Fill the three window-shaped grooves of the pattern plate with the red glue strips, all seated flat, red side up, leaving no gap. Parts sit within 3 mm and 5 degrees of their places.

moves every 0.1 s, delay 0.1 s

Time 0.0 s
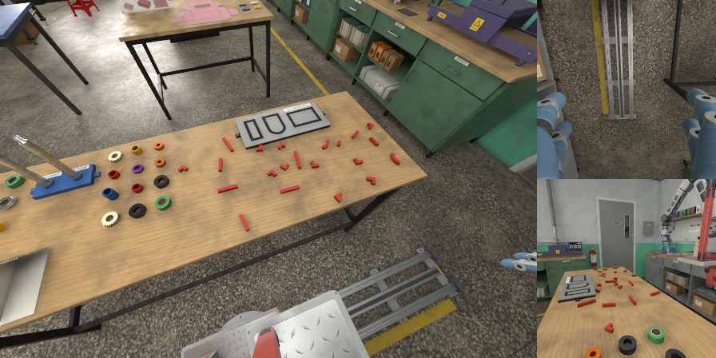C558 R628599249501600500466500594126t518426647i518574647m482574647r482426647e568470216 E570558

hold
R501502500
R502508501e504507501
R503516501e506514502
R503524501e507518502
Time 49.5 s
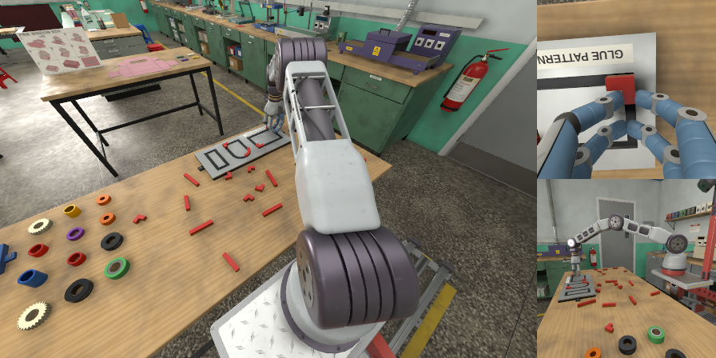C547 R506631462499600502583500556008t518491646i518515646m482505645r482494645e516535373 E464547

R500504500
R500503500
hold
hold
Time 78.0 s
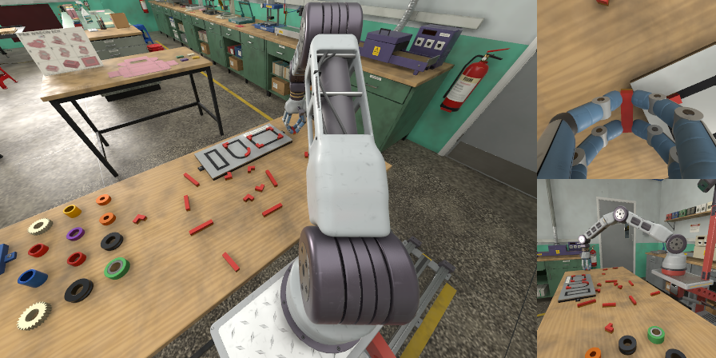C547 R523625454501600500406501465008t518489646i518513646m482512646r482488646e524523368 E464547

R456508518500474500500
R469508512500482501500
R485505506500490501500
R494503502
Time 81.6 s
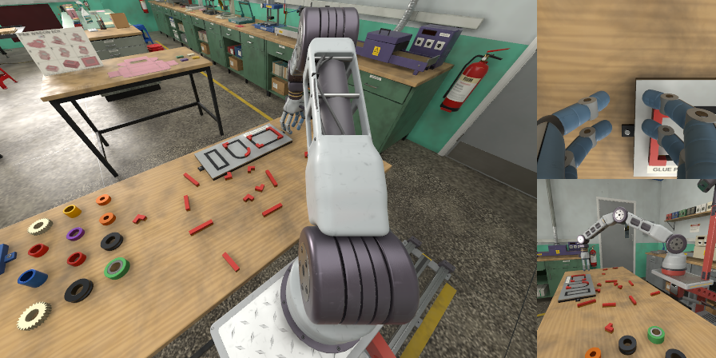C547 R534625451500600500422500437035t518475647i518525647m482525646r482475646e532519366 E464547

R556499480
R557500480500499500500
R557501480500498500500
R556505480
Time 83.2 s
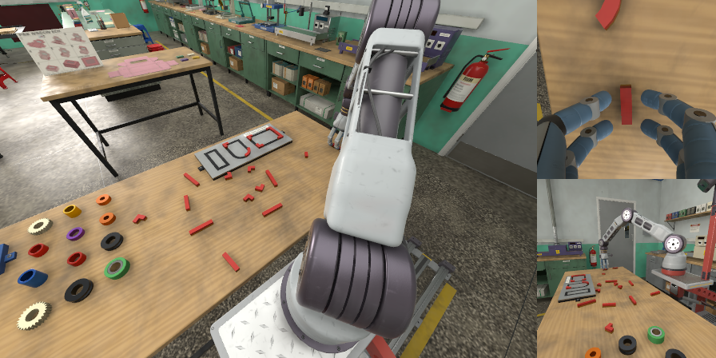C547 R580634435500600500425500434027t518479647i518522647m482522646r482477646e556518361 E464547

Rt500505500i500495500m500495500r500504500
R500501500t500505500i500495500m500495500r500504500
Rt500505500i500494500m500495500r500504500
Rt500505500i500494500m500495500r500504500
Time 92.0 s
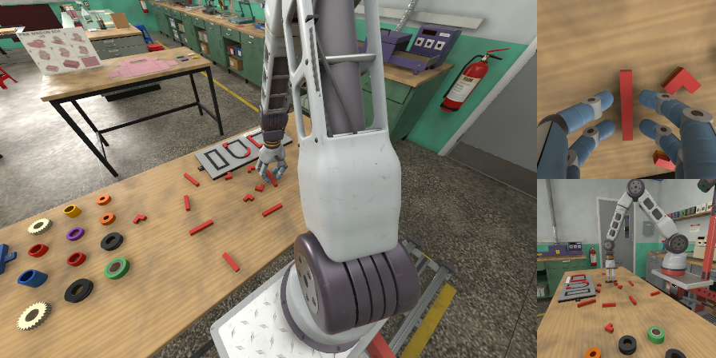C547 R501635384500600500409500459024t518480647i518520647m482521646r482479647e511490340 E464547

Rt500505500i500494500m500495500r500505500
Rt500505500i500494500m500495500r500505500
Rt500505500i500494500m500495500r500505500
Rt500505500i500494500m500495500r500505500
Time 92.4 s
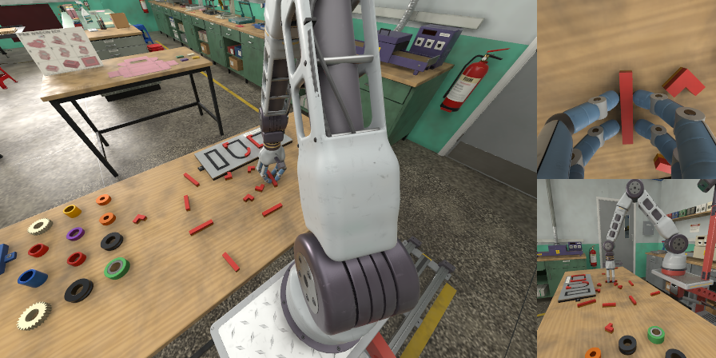C547 R501636384500600500409500459012t518486647i518514647m482515647r482485647e511490341 E464547

Rt500500499i500499499m500495500r500505500
Rt500503499i500494498m500497499r500504499
Rt500508497i500488495m500491496r500510496
Rt500513495i500482492m500485493r500515492
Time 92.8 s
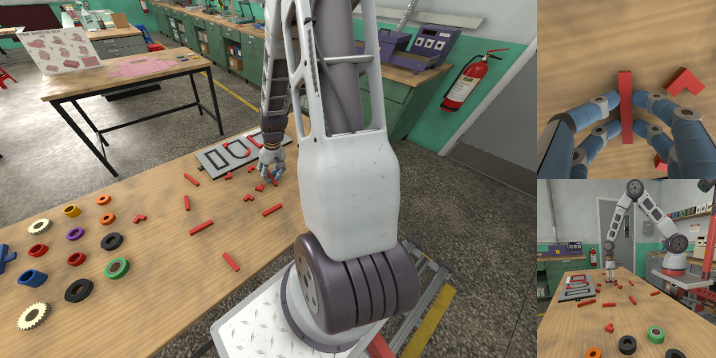C547 R501636384500600500409500459009t518487647i518512647m482513647r482487647e511490340 E464547

Rt500513494i500481491m500484492r500517491
Rm500484493r500516493
hold
R500499500
R500493500r500516493
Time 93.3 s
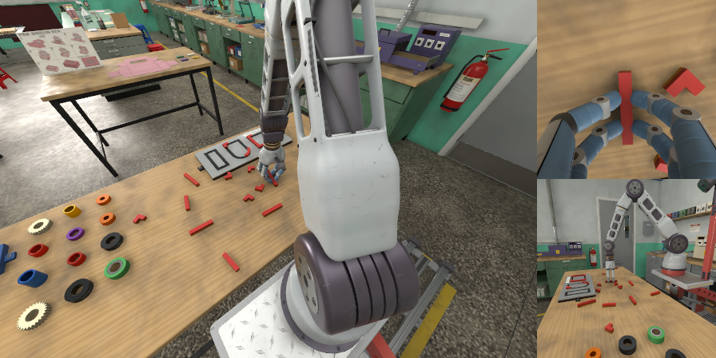C547 R501636384500600500409500459008t518488647i518512647m482512646r482488646e511490340 E464547

R500487501
R500479501
R500474504500502500500
R500479515500510500500
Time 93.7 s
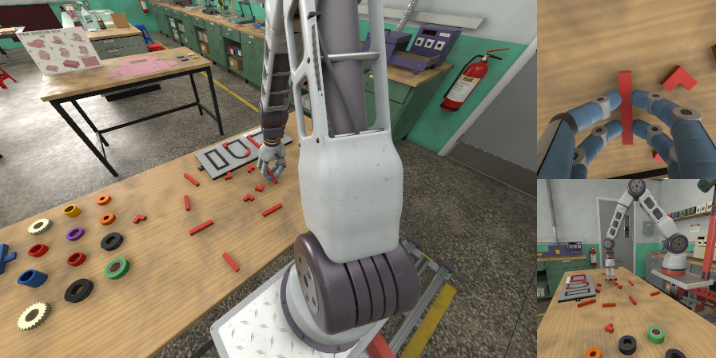C547 R501629384500600500409500459008t518488647i518512647m482512646r482488646e513485335 E464547

R500488529500520500500
R500496547500532500500
R500499560500541500500
R501501566500545500500
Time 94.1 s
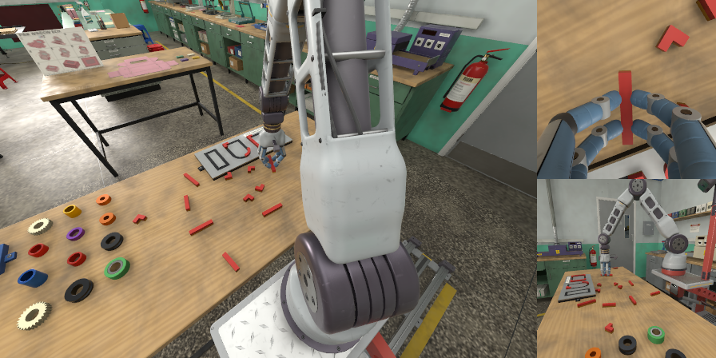C547 R502625400500600500400500495008t518488647i518512647m482512646r482488646e513491342 E464547

R501500566500546501500
R500503566500546501500
R501505563500544501500
R500507550501535500500
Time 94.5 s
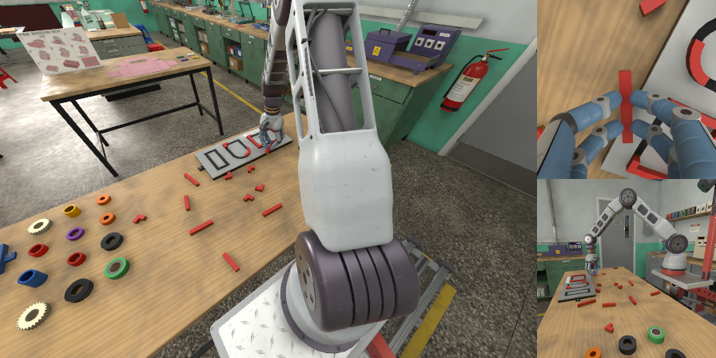C547 R502625428498600500419499559008t518488646i518512647m482512646r482488646e514506357 E464547

R500507534501524500500
R500505517501512500500
R501503506501504500500
hold
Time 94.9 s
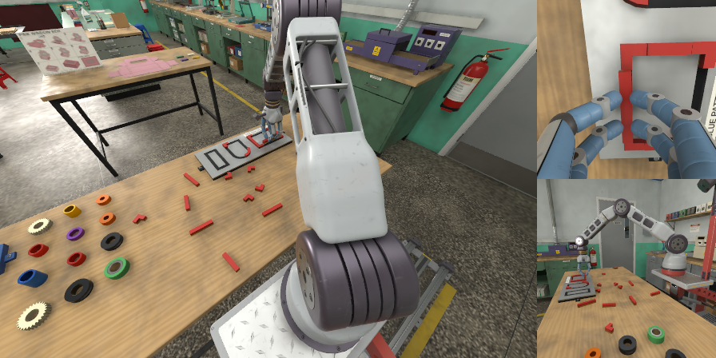C547 R502628440498600500441499581008t518488646i518512647m482512646r482488646e514514362 E464547

hold
hold
R500500501499500500500
R500501501
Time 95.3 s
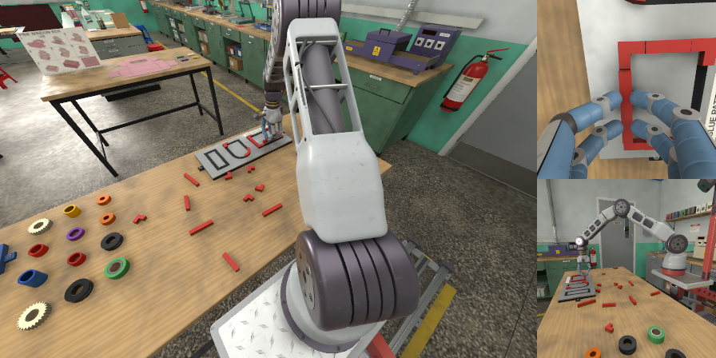C547 R502628440498600501441498581008t518488646i518512647m482512646r482488646e514514362 E464547

R501503500499500499500
R501504500
R500506500
R500507500
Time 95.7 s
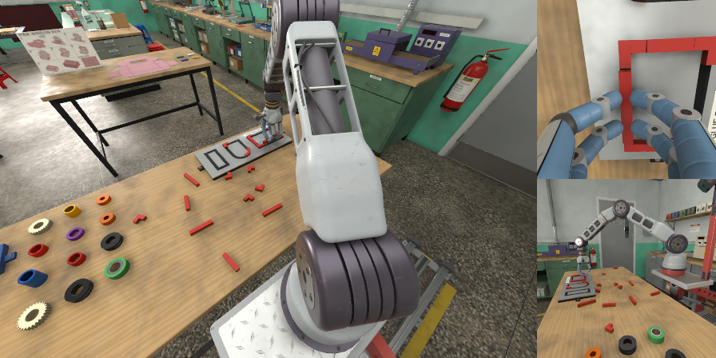C547 R503629441499600500441500581008t518488646i518512647m482512646r482488646e514515363 E464547

R500507500
R500506500
R500503500
R500502500
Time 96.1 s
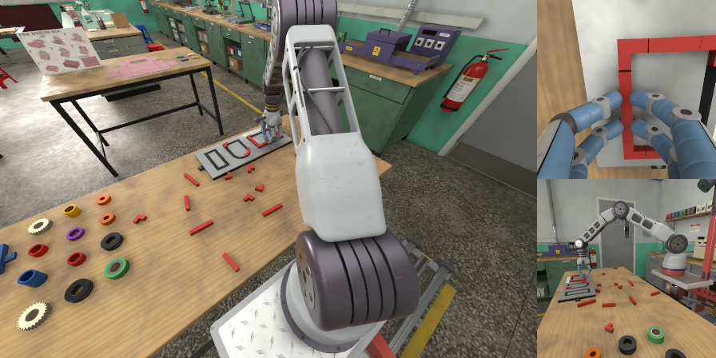C547 R503632441499600500441500581008t518488646i518512647m482512646r482488646e514516364 E464547

hold
hold
R500501500t500509496i500486494m500488495r500512495
R500502500t500503499i500495499m500496499r500504499
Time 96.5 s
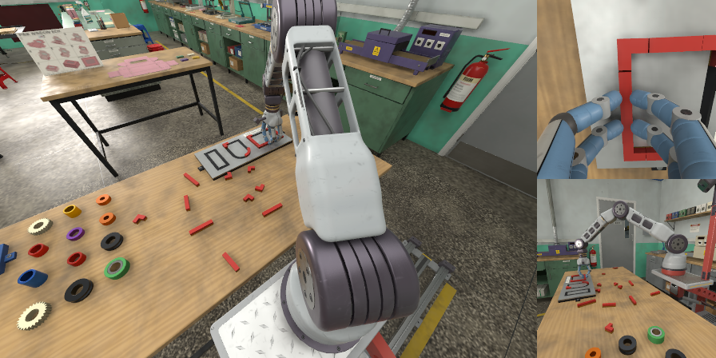C547 R503632441499600500441500581008t518488646i518512647m482512646r482488646e514517364 E464547

Rt500499500i500501500m500501500r500499500
R500502500
Ri500501500m500501500
R500501500t500499500i500501500m500501500r500499500
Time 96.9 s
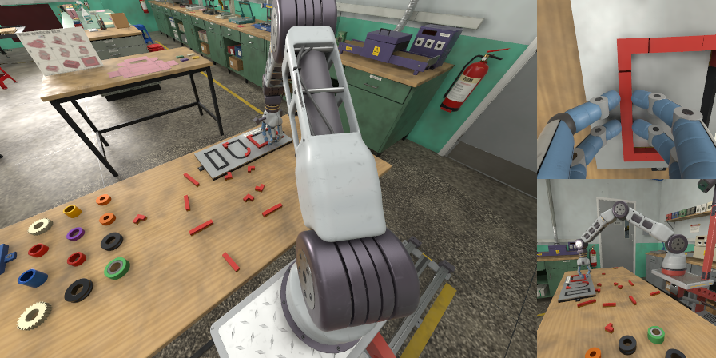C547 R503633441499600500441500581011t518486647i518513647m482514646r482486647e514517364 E464547

R500498500t500497500i500503500m500503500r500497500
R500496500t500493500i500509500m500507500r500493500
R500493500t500491500i500511499m500510500r500491500
R500491500t500492500m500509500r500491500
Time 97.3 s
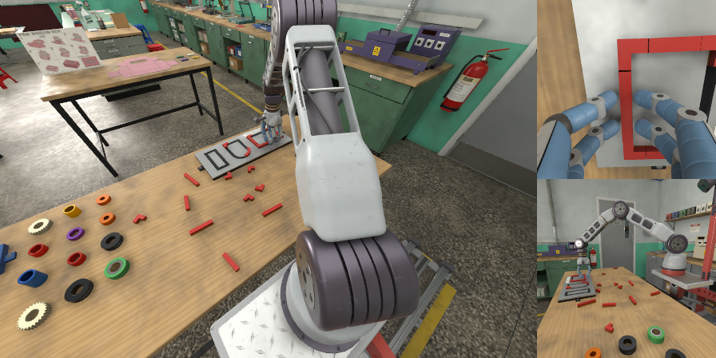C547 R503631441499600500441500581025t518480647i518520647m482520646r482481647e514516363 E464547

R501487500500499500500
R503484499500497500500
R514487494500491500500
R528493489500482500500
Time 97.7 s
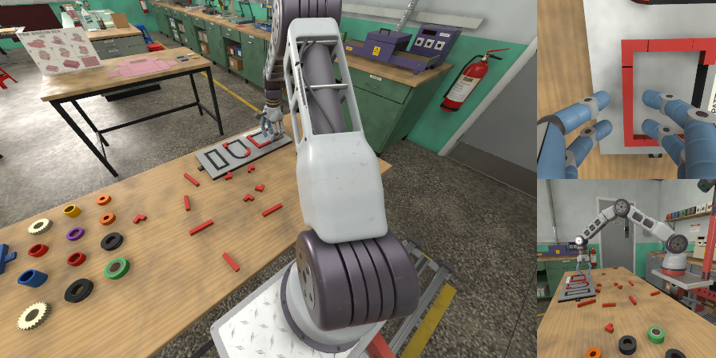C547 R505625440499600500436500577034t518475647i518525646m482525646r482475647e515512361 E464547

R544498482500471500500
R555500477500463500500
R561504475500461500500
R559509476500462500500
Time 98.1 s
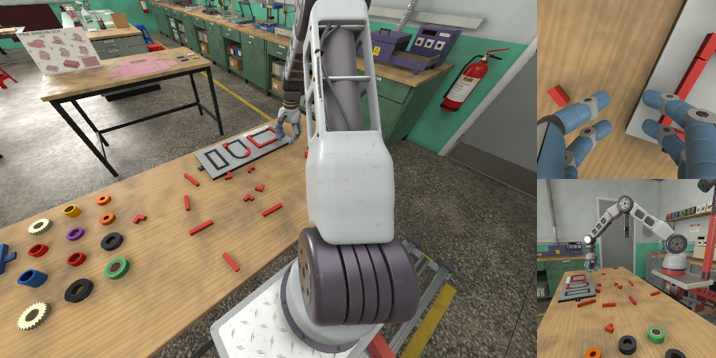C547 R527626431500600500407500537034t518475647i518525646m482525646r482475647e527505356 E464547

R546512481500469500500
R531514486500478500500
R516511493500488499500
R507506498
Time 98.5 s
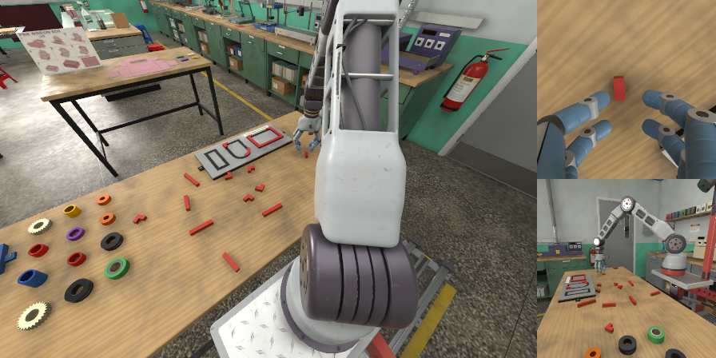C547 R542631424500600500400500503034t518475647i518525646m482525646r482475647e535504355 E464547

hold
R500501500500500500500
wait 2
R500506500t500502500i500499500m500499500r500502500
R500511499t500506500i500496500m500495500r500505500
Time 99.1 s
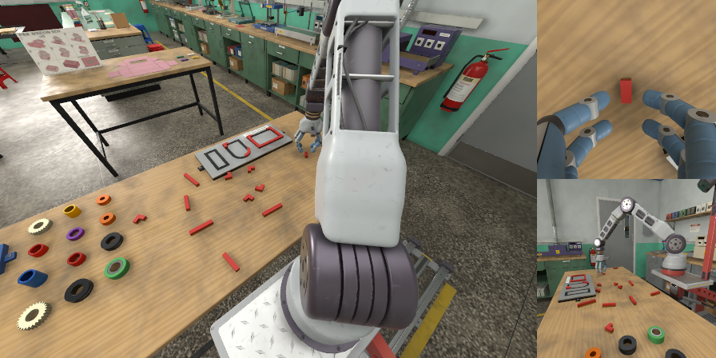C547 R543632424500600500400500503034t518475647i518525646m482525646r482475647e535505356 E464547

R500512500r500505500
R500508500t500506500i500496500m500495500r500505500
R500505500t500506500i500496500m500495500r500505500
Rt500506500i500496500m500495500r500505500
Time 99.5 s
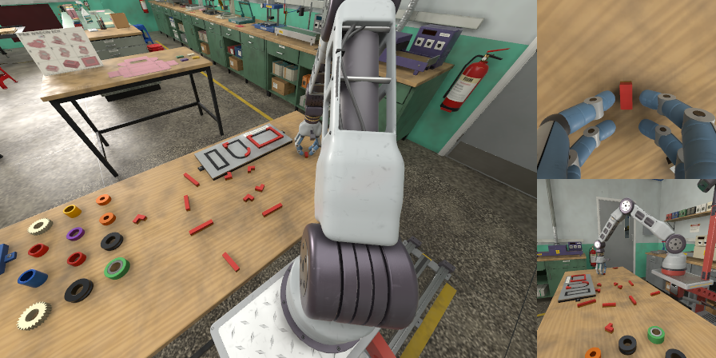C547 R543636424500600500400500503023t518482647i518521646m482520646r482480647e535507358 E464547

Rt500506500i500496500m500495500r500505500
Rt500506500i500496500m500495500r500505500
Rt500506500i500496500m500495500r500505500
Rt500506500i500496500m500495500r500505500
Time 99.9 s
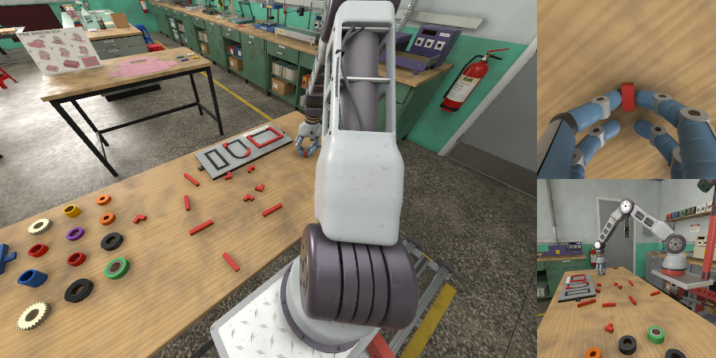C547 R543636424500600500400500503012t518489647i518517646m482515646r482486647e535507358 E464547

Rt500500499i500501500m500495500r500505500
Rm500495500r500505500
Rt500499499m500495500r500506500
Ri500499500m500495500r500505500
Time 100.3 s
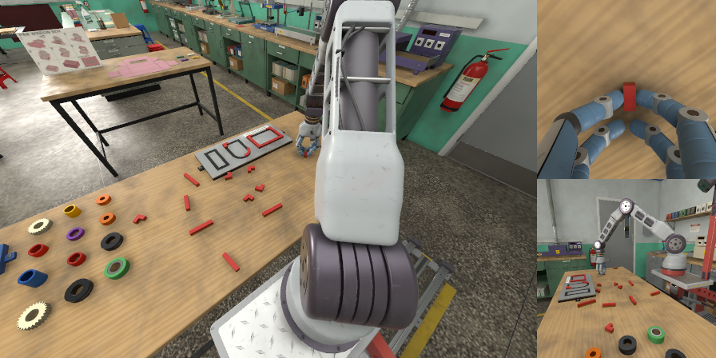C547 R543636424500600500400500503012t518490647i518518647m482509647r482492647e535507358 E464547

Rt500502499i500496499m500497499r500503498
Rt500507497i500489496m500491495r500509495
Rt500512495i500483494m500485492r500515492
Rt500512495i500483493m500485492r500516492
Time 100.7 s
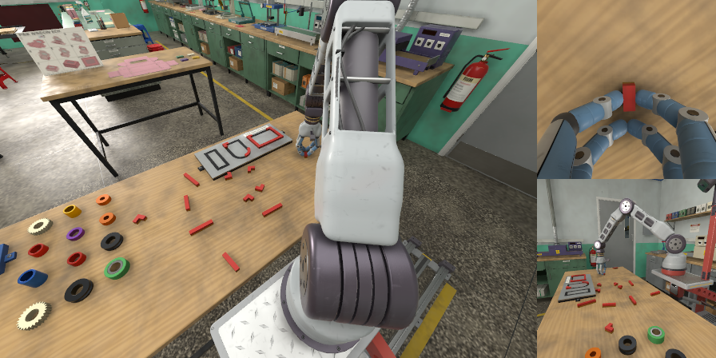C547 R543636424500600500400500503009t518491646i518516646m482506646r482494646e535507358 E464547

hold
hold
R500493500
R500486500
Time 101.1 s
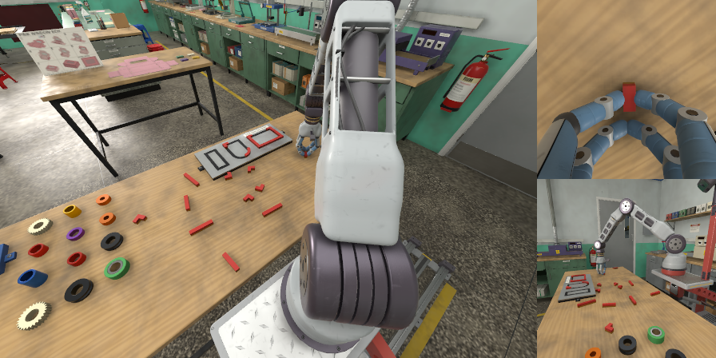C547 R543635424500600500400500503008t518492646i518515646m482506646r482495646e535506357 E464547

R499478500
R496474501500501500500
R485479503500505500500
R472488507500509500500
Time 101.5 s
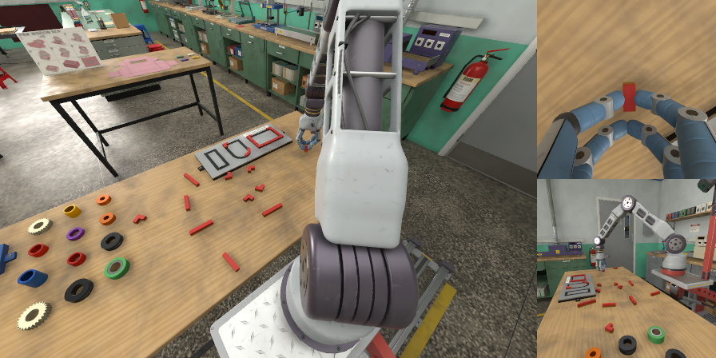C547 R540626425500600500400500506008t518492646i518515646m482506646r482495646e533501353 E464547

R455496509500514500500
R442498512500518500500
R435500513500519501500
R435500513500520501500
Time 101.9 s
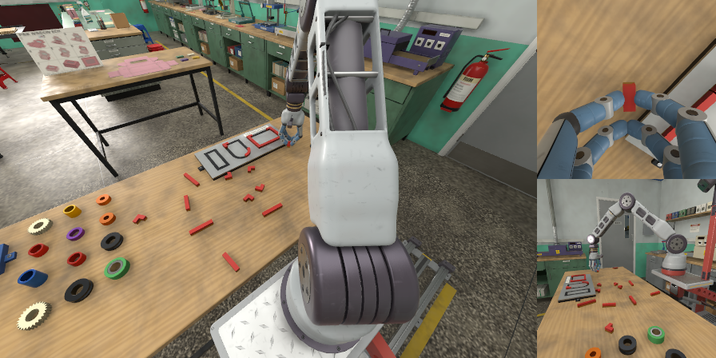C547 R517624429500600500404500530008t518492646i518515646m482506646r482495646e521503355 E464547

R434500513500520501500
R434501513500520501500
R435500514500520501500
R435501513500520500500
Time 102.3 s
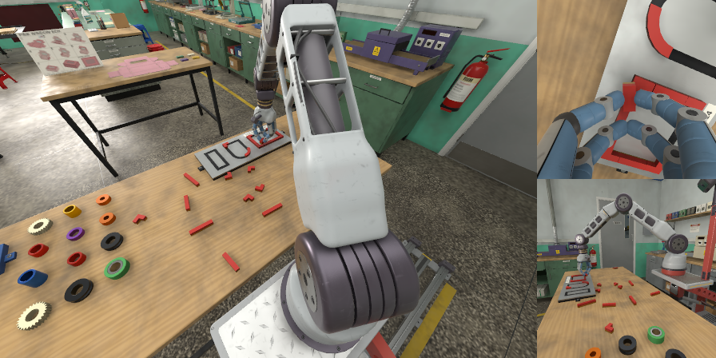C547 R488624435499600500418499557008t518492646i518515646m482506646r482495646e506510358 E464547

R435503513500520500500
R439505512501519501500
R452508510501515501500
R467508506500511501500
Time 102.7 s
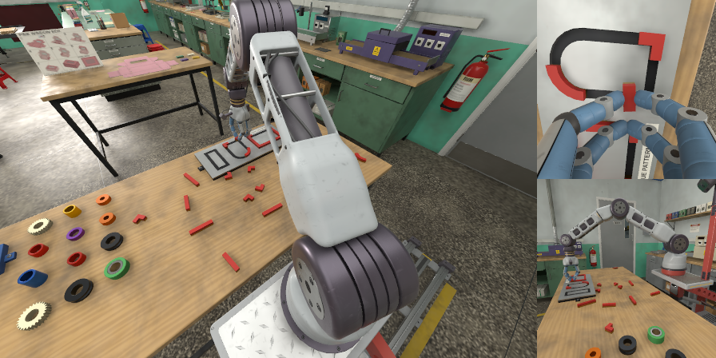C547 R463626440499600501436498577008t518492646i518515646m482506646r482495646e493521361 E464547

R483506504
R494503501
hold
hold
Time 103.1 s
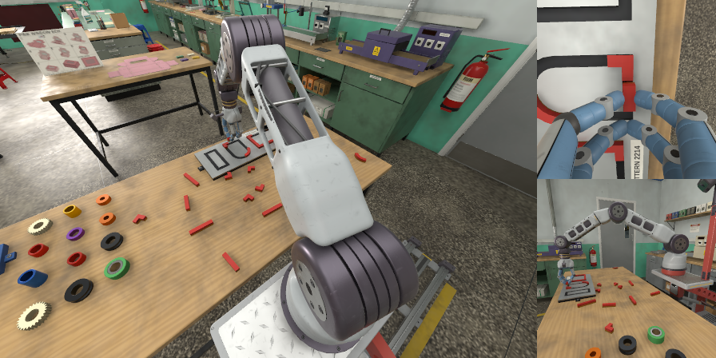C547 R458628441498600501440498580008t518492646i518515646m482506646r482495646e491524362 E464547

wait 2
R501501500
R501503500
R501504500
R500506500
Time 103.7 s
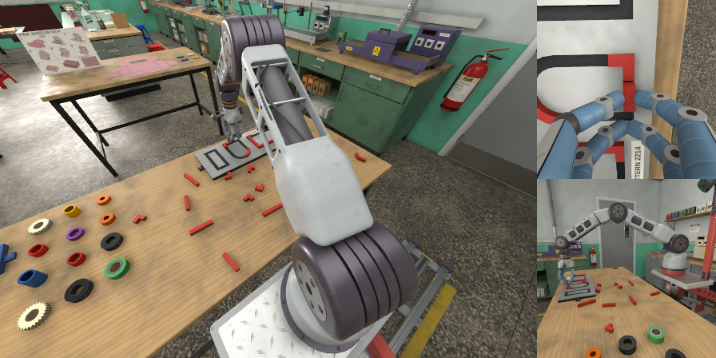C547 R458629441498600501439498580008t518492646i518515646m482506646r482495646e491525362 E464547

R500507500
R499507500
R500505500
R500503500
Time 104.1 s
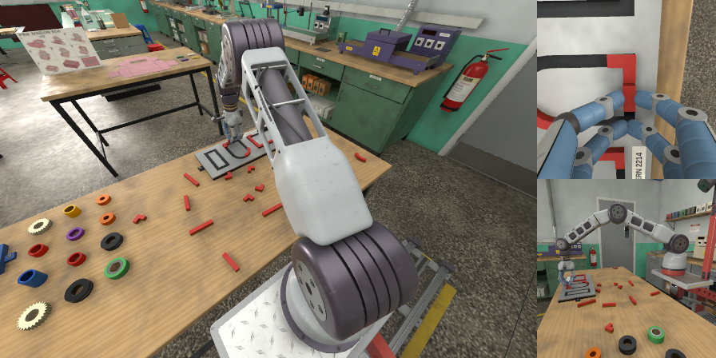C547 R458632441498600501439498580008t518492646i518515646m482506646r482495646e490526363 E464547

R500502500
hold
R500501500
hold
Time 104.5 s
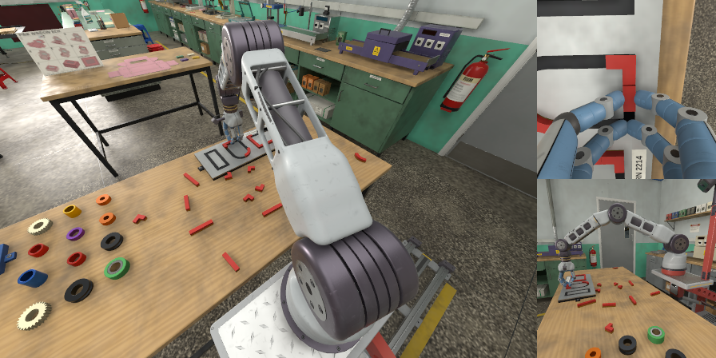C547 R458633441498600501439498580008t518492646i518515646m482506646r482495646e490527363 E464547

hold
Rt500506498i500492498m500492497r500508497
R500501500t500501500i500499500m500499500r500501500
R500500500t500499500i500501500m500501500r500499500
hold
Rt500499499i500500499m500501499r500499499
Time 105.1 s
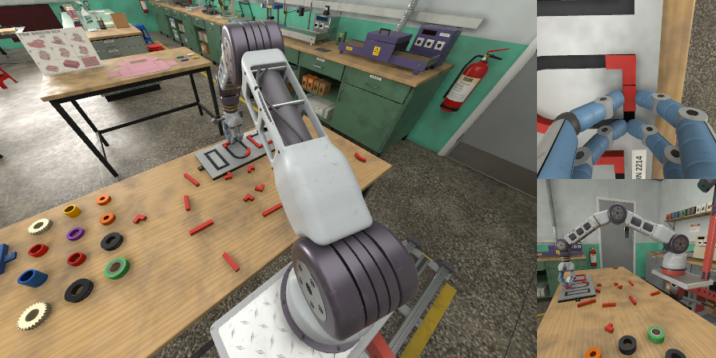C547 R458633441498600501439498580011t518490647i518517647m482507646r482493647e490527363 E464547

Rt500499499i500501499
R500498500t500495500i500505500m500505500r500495500
R500496500t500491500i500509500m500511500r500488500
R500493500t500489501i500511501m500514501r500485501
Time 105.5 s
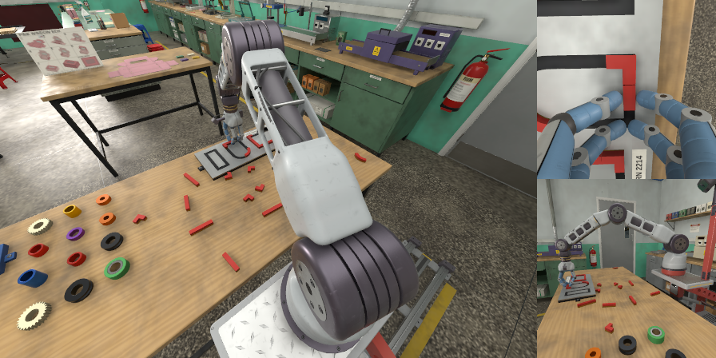C547 R458632441498600501439498580021t518485646i518522646m482512646r482489646e491526363 E464547

R500491500t500490501i500510501m500513501r500486501
R500486500500501500500i500505500
R502484498500502500500i500501500
R508487489500505500500i500499500m500502500
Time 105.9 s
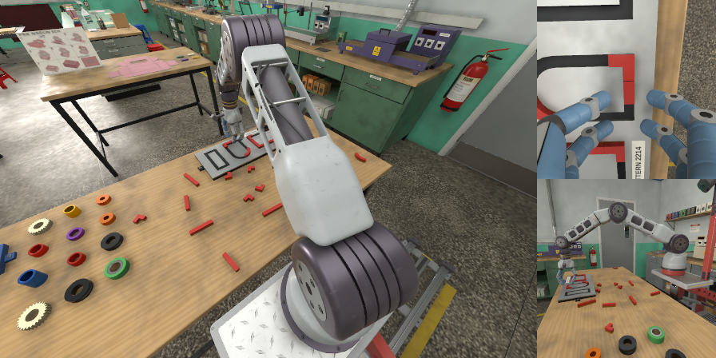C547 R459627441498600501441498580039t518475647i518530647m482524647r482476647e491523361 E464547

R515493478500509499500i500498500
R523496465500515499500i500497500
R530499455499519499500i500497500
R533499450499521498500i500497500
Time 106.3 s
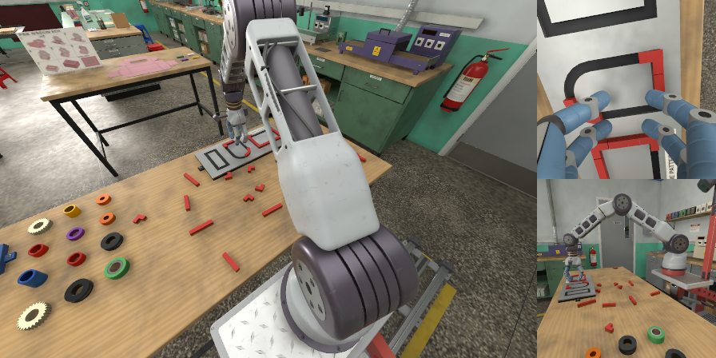C547 R468625427499600501458499591036t518475647i518527647m482525647r482475647e496508354 E464547

R533501449499522498500
R533504450499521498500
R532508453499520498500
R525512462500516498500
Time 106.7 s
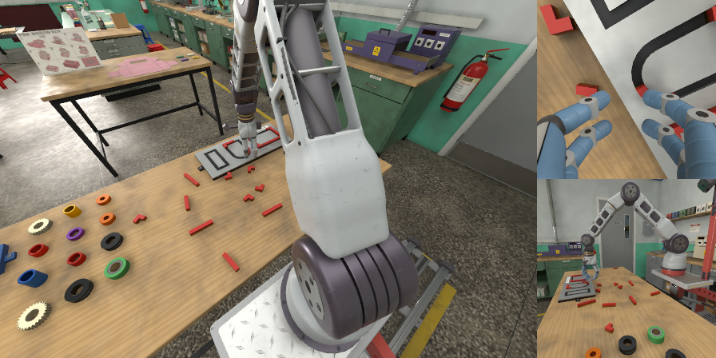C547 R482627406502600500488500599034t518475647i518525647m482525647r482475647e502495344 E464547

R517513474500511499500
R509511487499506499500
R504506496
hold
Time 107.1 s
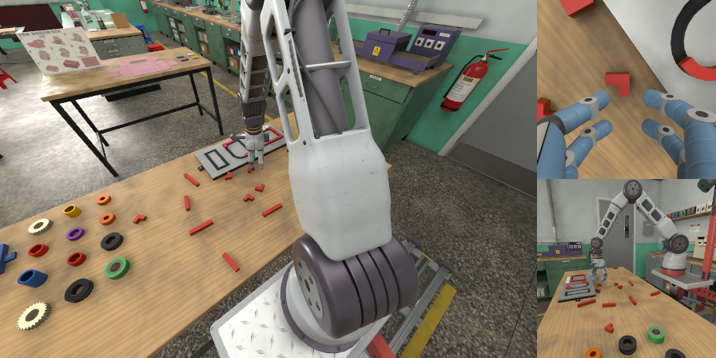C547 R487631398503600500499500600034t518475647i518525647m482525647r482475647e503494343 E464547

R500501500
hold
hold
R500506499t500503500i500498500m500498500r500502500
R500511499t500506500i500495500m500495500r500506500
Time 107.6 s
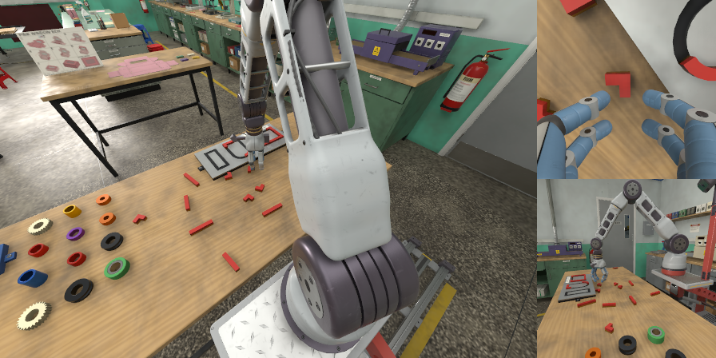C547 R487632398503600500499500600034t518476647i518525647m482525647r482475647e503495344 E464547

R500512499t500506500i500495500
R500508500t500506500i500495500m500495500r500506500
R500505500t500506500i500495500m500495500r500506500
Rt500506500i500495500m500495500r500506500
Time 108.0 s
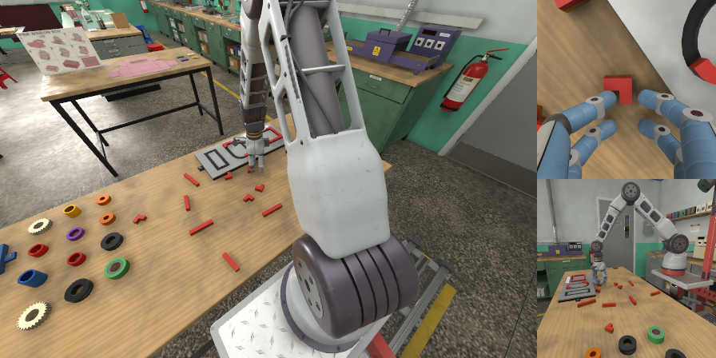C547 R487636398503600500499500600020t518484647i518519647m482519647r482482647e502497346 E464547

Rt500506500i500495500m500495500r500506500
Rt500506500i500495500m500495500r500506500
Rt500506500i500495500m500495500r500506500
Rt500501499i500499500m500495500r500506500
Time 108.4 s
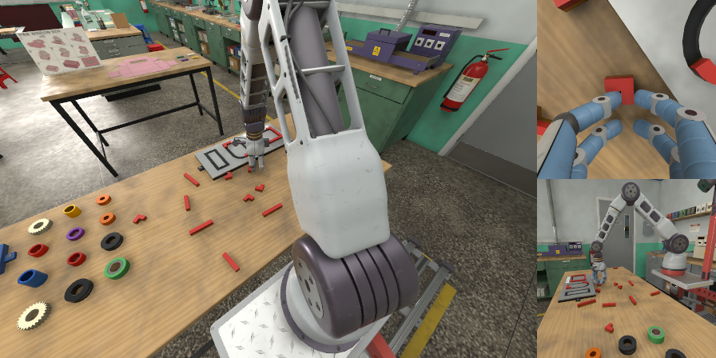C547 R487636398503600500499500600010t518489648i518516647m482513647r482489647e502497346 E464547

Rm500495500r500506500
Rm500495500r500505500
Ri500499499m500495500
Ri500497499m500499500r500502499
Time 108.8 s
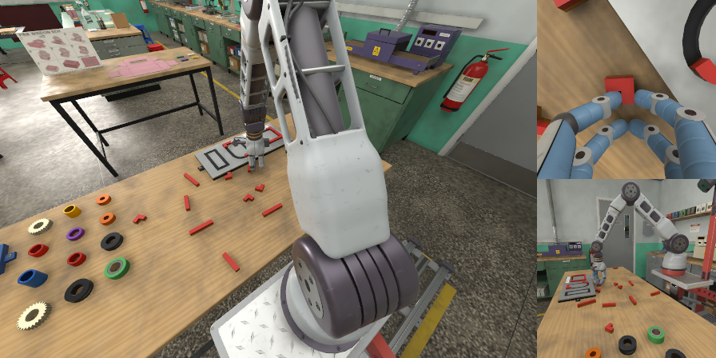C547 R487636398503600500499500600012t518488647i518516647m482508647r482494647e502497346 E464547

Rt500506498i500491497m500493497r500508496
Rt500510495i500485494m500487493r500514492
Rt500513494i500482492m500484491r500517491
hold
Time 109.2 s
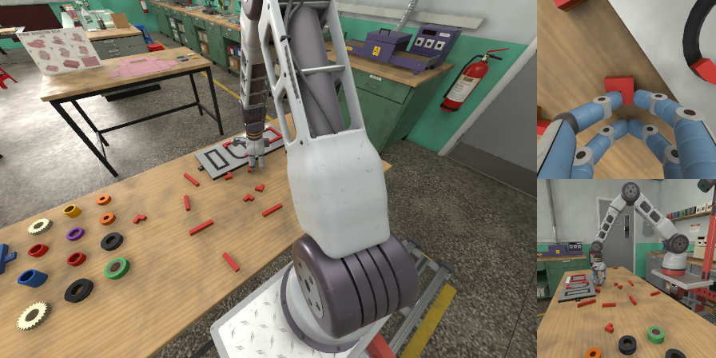C547 R487636398503600500499500600008t518490646i518514647m482507646r482496646e502497346 E464547

Rt500511495
Ri500483493m500485493
R500498500
R500493500
R500487500
